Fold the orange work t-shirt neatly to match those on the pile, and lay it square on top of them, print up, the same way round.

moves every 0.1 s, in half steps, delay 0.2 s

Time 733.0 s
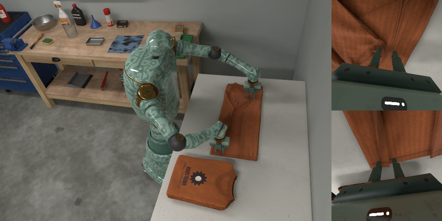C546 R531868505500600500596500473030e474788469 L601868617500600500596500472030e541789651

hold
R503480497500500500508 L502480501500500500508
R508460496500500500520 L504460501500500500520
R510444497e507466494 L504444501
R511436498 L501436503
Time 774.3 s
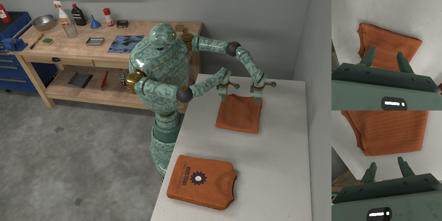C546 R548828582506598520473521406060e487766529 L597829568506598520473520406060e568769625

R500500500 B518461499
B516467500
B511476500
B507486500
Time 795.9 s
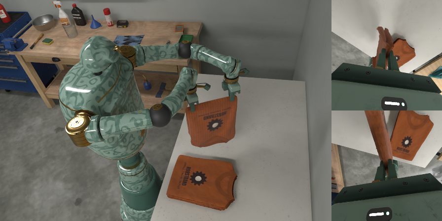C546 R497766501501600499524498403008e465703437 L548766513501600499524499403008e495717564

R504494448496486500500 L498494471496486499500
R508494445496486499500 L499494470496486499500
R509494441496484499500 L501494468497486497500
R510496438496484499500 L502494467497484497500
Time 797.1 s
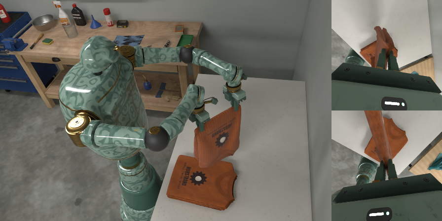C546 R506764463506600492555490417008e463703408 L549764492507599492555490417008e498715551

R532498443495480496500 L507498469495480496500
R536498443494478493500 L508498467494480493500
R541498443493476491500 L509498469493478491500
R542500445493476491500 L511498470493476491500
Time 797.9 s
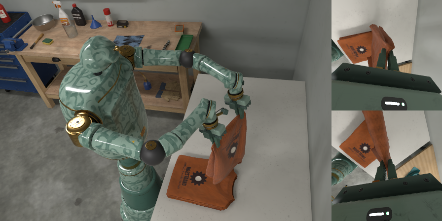C546 R522764439517598487577479439008e459708397 L554764479517598488577479439008e498715541

R546502455493478491500 L513500477495480492500
R544502461493478491500 L515502478495482492500
R544502463495480492500 L515502478495482492500
R542502469495482490500 L516502480495482492500
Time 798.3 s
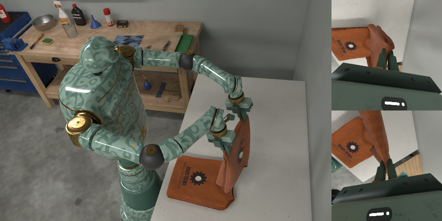C546 R532764428525596487584472453008e458712396 L557764473525596487584472453008e497715537

R540504472495484490500 L515504482495484492500
R536506477495488490500 L514508484496488492500
R534510478497490490500 L516512485496492492500
R530514481496492492500 L518514485497492490500
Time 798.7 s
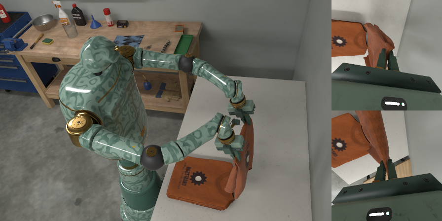C546 R542765420532594487587466466008e458714397 L561765469533594488587465466008e497715532

R530516483496492492500 L516514485496494492500
R526514488498494493500 L513514488498494493500
R519512488498494493500 L512512490498494495500
R516508491498494495500 L511510493498496495500
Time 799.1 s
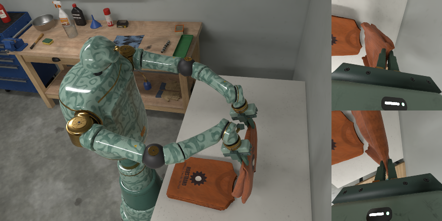C546 R549768416538592487587460472008e459716400 L565768465538592488587460472008e495717527

R513506494500496496500 L507506494
L503502497499498497500
R500500500
hold
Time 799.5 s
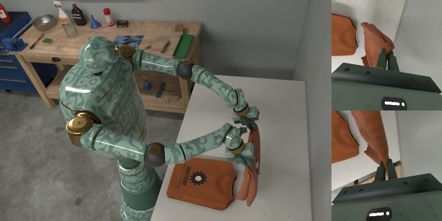C546 R553771414541590488587457475008e460718402 L567771464542590488586457475008e494718523

hold
hold
hold
hold
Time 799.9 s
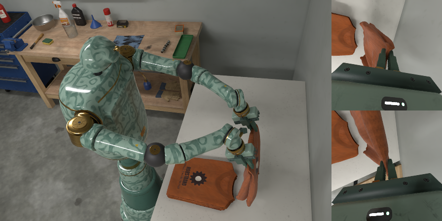C546 R553771414542590488587457475008e460718402 L567771463542590488586456475008e494718523

R499496502
hold
hold
hold
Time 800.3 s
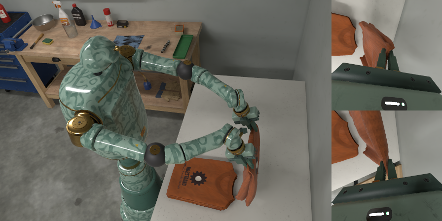C546 R553771414542590488587457475008e460718402 L567771463542590488586456475008e494718523

R498498499
hold
hold
hold
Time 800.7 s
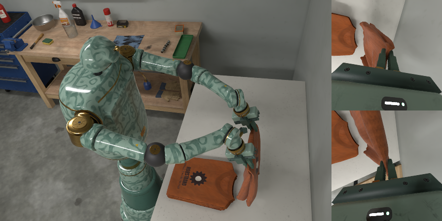C546 R553771414542590488587457475008e460718402 L567771463542590488586456475008e494718523

hold
hold
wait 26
R495512502 L496514500
R492528504 L493528502
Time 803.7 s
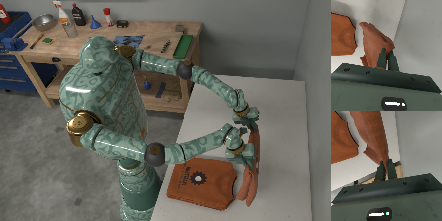C546 R553771414542590488587457475008e460718402 L567771463542590488586456475008e494718523

R490536503 L490536505
R488536504 L488536504
R483536504 L483536504
R478536507 L480536508e504514518
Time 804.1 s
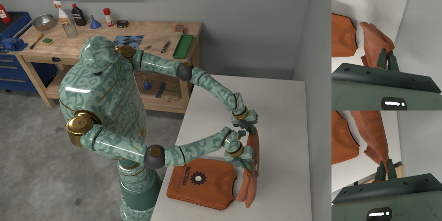C546 R552777414542590488587457475008e459720402 L566777464542590488586456475008e494721523

R476532508 L476532508
R471528509 L471528509
R464524512 L464526510
R457522512 L457522514
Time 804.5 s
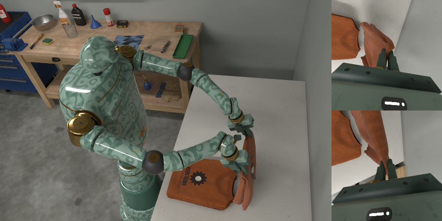C546 R547785416542590488587456475008e457725399 L562785465542590488586456475008e494724528

R450522513 L449520515
R448520515e478506466 L447522517
R447520517 L449522515
R449522515 L452522514
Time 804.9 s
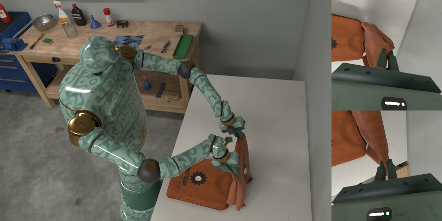C546 R538790418542590488586456475008e453728392 L552790468542590488586456475008e495728536

R452526514 L452526514500500500500
R455526513499498497500 L455526513
R457526514 L455526513
R457526512 L457526514499500497500
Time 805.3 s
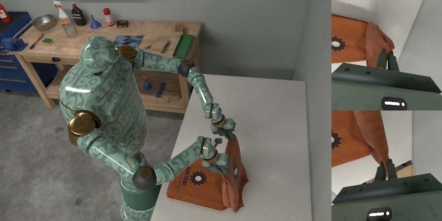C546 R528795421542590488586456475008e448730386 L542795471543590488586456475008e494731543

R459526513 L459526513
R462526511499500497500 L462526511
R464524512 L464524510e496508511
R464526510 L464524512
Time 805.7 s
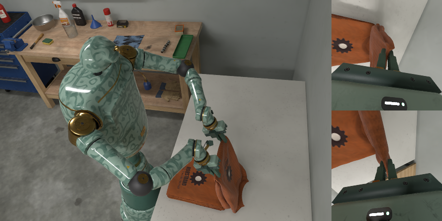C546 R519801424544589488586455476008e444734383 L533801473544589487586454476008e492735548

R467524509 L466522511501500498500
R469522510 L469524510
R471518509499500497500 L472520507
R476518508 L476516506498500499500
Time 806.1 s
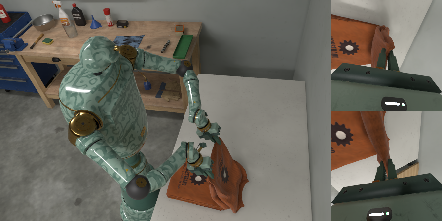C546 R511807426544589488585454476008e441738381 L525807475544589488585454475008e491737551

R485510505 L485510505
hold
hold
hold
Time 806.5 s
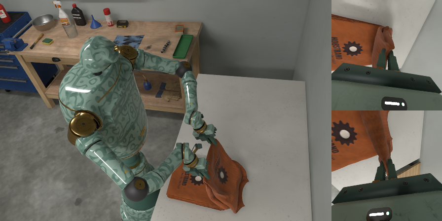C546 R507810427545588487585453476008e439740381 L521810476545588487585453476008e490740553

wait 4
R493504502 L493504502
R485510505 L486508503499500497500
R479514505499500497500 L481512506
R476514506 L478514507
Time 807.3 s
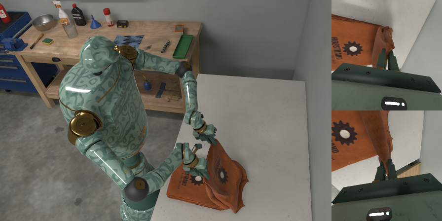C546 R507810427545588487585453476008e438740381 L521810477545589487585454476008e490740553

R476516508499498497500 L474518507499500497500
R473520509500498496500 L471520509500500496500
R471522509e490512498 L471522509
R469524508499500497500 L469524510499500497500
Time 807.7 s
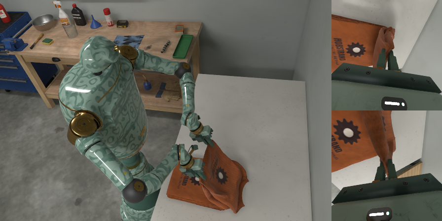C546 R502813428546588487584452476008e436743380 L517813478546588487584452476008e488743554

R469524510497500497500 L469526510499500497500
R466526511498500495500 L466526511500500496500
R464528512 L464528510500500496500
R462528509500500496500 L464530512500500496500
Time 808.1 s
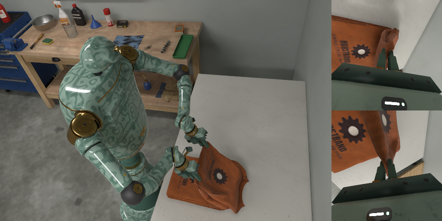C546 R496819430548586486583450476008e433746380 L510819480548587486583450476008e485747556

R464530510 L462530511497500497500e486518503
R464530512500498496500 L462530509497500497500
R462532511498498495500 L462532511500500496500
R462532511498500495500 L464532512500500496500
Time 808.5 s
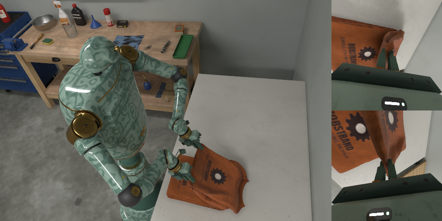C546 R488825432551585486582447476008e429751381 L502825482551585486582447476008e482752557

R462530511498500495500 L462530511498500495500
R462530511498500495500 L462530509498500495500
R464530510498500495500 L464530510498500495500
R466530511498500493500e485518512 L464530510498500495500
